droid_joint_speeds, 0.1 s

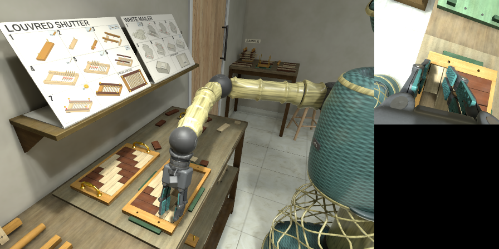R joints 93 6 87 87 89 66 11, 727 311 58, 12 35 -93, 94 -33 0, 40. Torso joints 522. Camera 617 797 634, 11 -87 -47, -99 -13 0

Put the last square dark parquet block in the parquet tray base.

[0.08, 0.29, 0.03, 0.35, 0.08, 0.05, -0.04, 0.64, 0.000]
